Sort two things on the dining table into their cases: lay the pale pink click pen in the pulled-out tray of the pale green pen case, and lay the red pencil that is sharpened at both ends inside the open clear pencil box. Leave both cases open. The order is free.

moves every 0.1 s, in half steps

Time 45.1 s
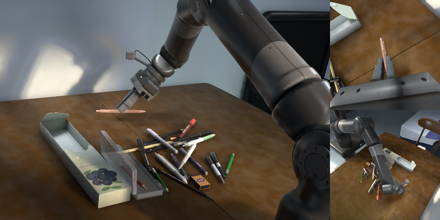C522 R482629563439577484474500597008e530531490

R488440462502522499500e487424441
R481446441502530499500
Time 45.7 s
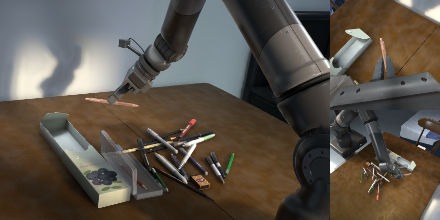C522 R476617545437577509510497599008e528506469

R482488439502538499500
R480488439501538497500
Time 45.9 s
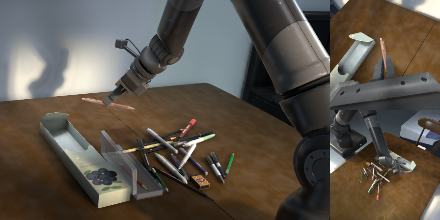C522 R474616540438577515520496598008e528501461

R483490440503540497500
R480490439503540497500
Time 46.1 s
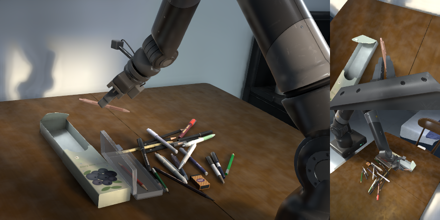C522 R472615533443578527537495593008e528497455

R483492440503538497500
R480492439503538497500
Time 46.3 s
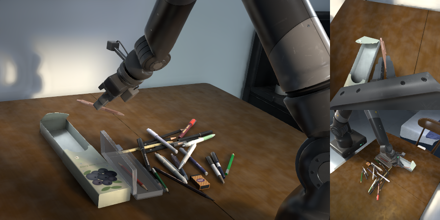C522 R470614527448578535549494587008e528493448

R480494437503538497500
R476494434501538497500
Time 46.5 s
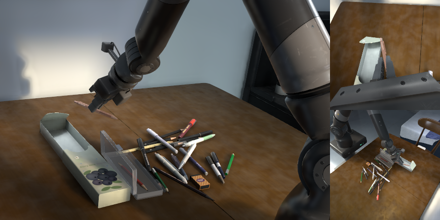C522 R467614520454578542560493579008e526491440

R474498433501540497500
R471502432503538497500
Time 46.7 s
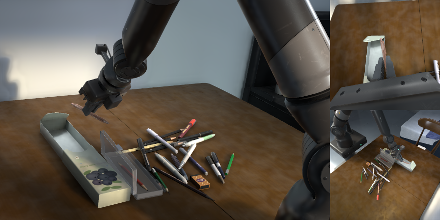C522 R465613513460578548571492570008e522491431

R466512433503536497500
R464522442501530497500
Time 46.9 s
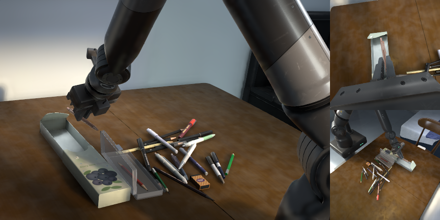C522 R461615506467578553579491561008e516494419

R468532466501522497500
R477532493502512499500
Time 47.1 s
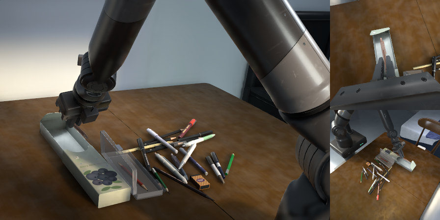C522 R458618503472578556583490556008e510498413

R489522506
hold
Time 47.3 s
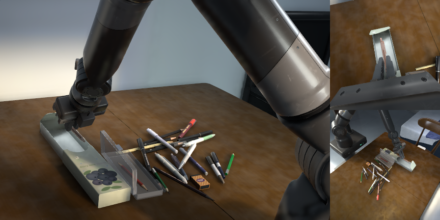C522 R457620504472578556583490555008e507501412

R500500500500500500500
hold
R498502501
R493510511
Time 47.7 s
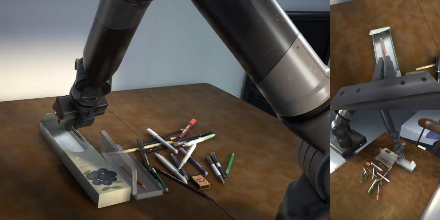C522 R457620504472578556583490555008e507501412

R488520521
R483530531
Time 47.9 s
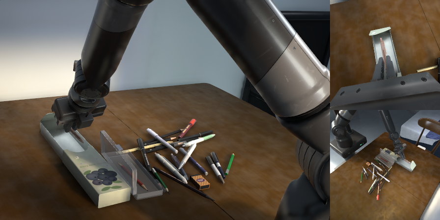C522 R456622506472578556583490555008e505503413

R481534533
R486536528
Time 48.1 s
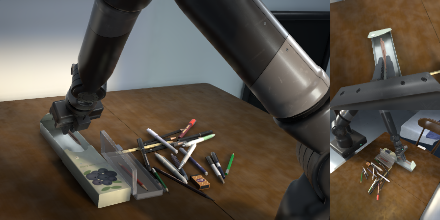C522 R454626510472578556583490555008e502506417

R491532518
R496528508
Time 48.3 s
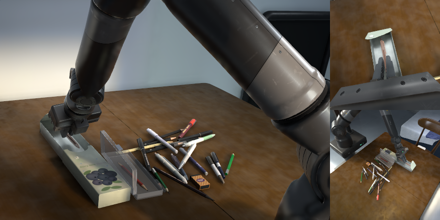C522 R453629512472578556583490555008e500509418

R501524502
R503520501
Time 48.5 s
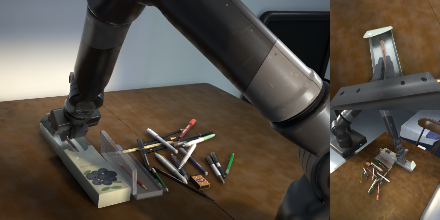C522 R453632512472578556583490555008e498512418

R503518501500500500509
hold
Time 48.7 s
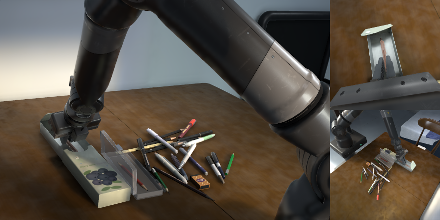C522 R453634512472578556583490555008e497513418

hold
R500500500
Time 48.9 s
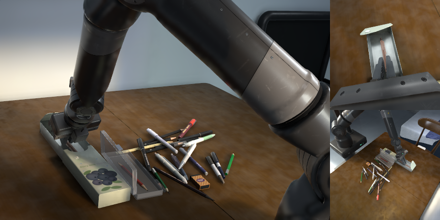C522 R453634512472578556583490555011e496514418

hold
hold
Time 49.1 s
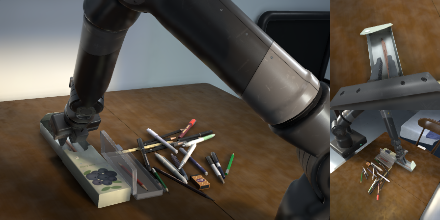C522 R453635512472578556583490555017e496514418

hold
hold
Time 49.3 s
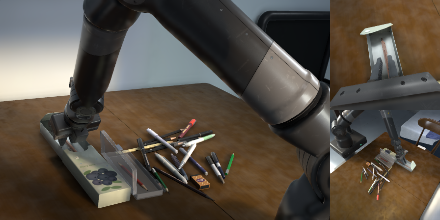C522 R453635512472578556583490555017e496514418

R503484495
R505464488
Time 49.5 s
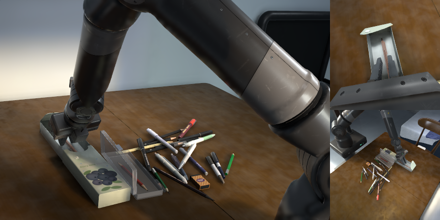C522 R453634512472578556583490555017e497513418

R505436484
R504418480500500500511
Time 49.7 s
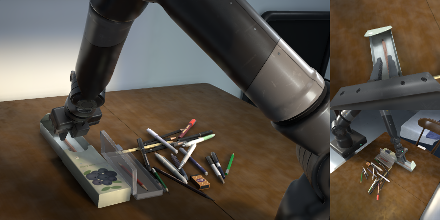C522 R454628510472578556583490555017e501508417

R505404482
R505404484500500500523
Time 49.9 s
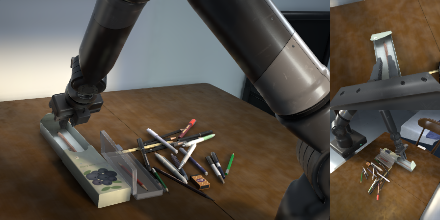C522 R454618508472578556583490555017e508500416

R503420491
R500444494
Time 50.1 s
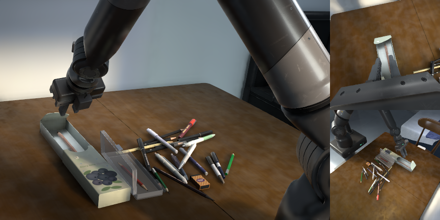C522 R455609507472578556583490555028e515494417

R499472498
R499490498
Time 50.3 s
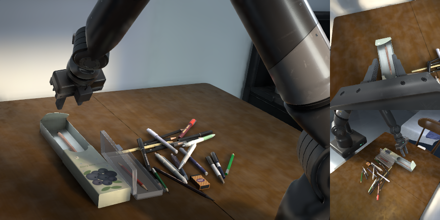C522 R455606506472578556583490555040e518492417

R500498500
hold
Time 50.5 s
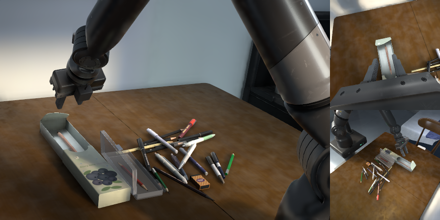C522 R455606506472578556583490555040e518491418

hold
hold
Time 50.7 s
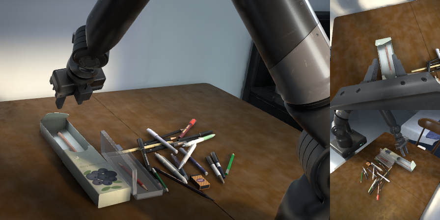C522 R455606506472578556583490555040e518491418

hold
hold
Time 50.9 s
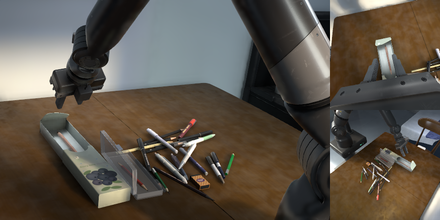C522 R455606506472578556583490555040e518491418

hold
hold
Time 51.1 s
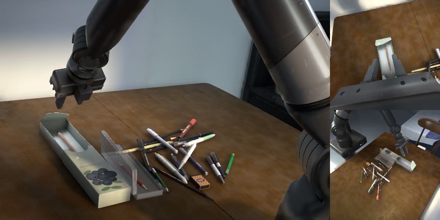C522 R455606506472578556583490555040e518491418

done
